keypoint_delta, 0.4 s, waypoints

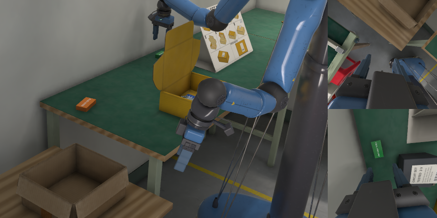R 46 756 2208, -1 100 10, 87 6 -49, 57. L 105 727 1113, -26 97 4, 13 -1 99, 64. Base. Camera 870, 4 46 89, 100 -8 0

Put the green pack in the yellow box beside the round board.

R491555528528498527530490529 L500500500 B500500500
